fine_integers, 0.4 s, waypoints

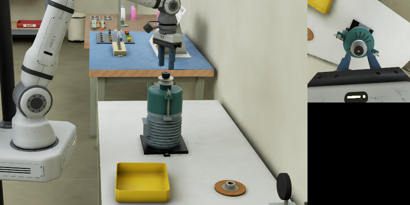R 498 250 1049, 0 0 -100, -67 74 0, 46. Base. Camera 558 -1609 1531, -5 95 -32, 100 6 3
49815,24961,104888,-11343,29285,54,4646,0,0,0

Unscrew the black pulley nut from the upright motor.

49781,25002,101937,-11214,29340,-74,2046,23,0,0
